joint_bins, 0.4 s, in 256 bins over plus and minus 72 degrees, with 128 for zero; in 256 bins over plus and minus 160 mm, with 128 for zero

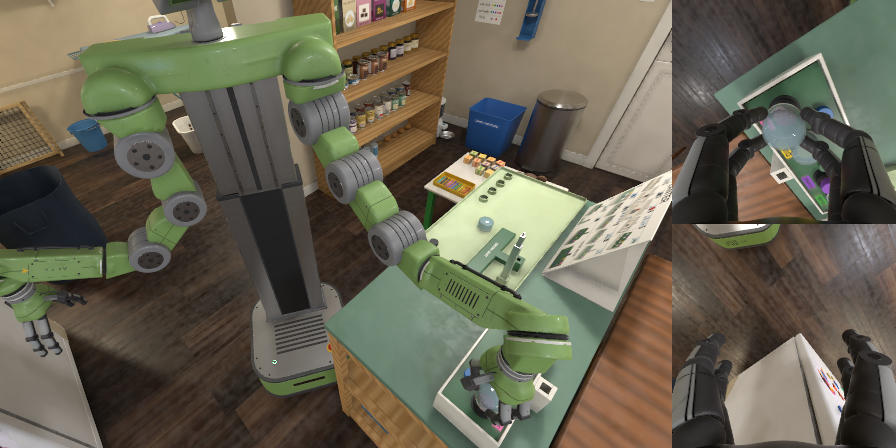R joints 75 -6 45 79 106 164 37, 189 -584 106, 0 0 -100, 100 -10 0, 126, tips 18 -74 147, 18 74 147, -18 74 147, -18 -74 147. L joints 20 53 -2 54 131 134 110, 638 402 140, 0 0 -100, -100 1 0, 36, tips 19 26 147, 18 -26 146, -18 -26 146, -18 26 147. Torso joints 696. Base. Camera 801 99 853, -72 11 -69, 22 97 -8

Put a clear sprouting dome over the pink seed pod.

128 128 128 128 128 128 128 255 128 128 128 128 128 128 128 128 128 128 128 128 125 125 129 132 123 127 130 65 128 128 128 128 128 128 128 128 128 128 128 128 128 128 128 128
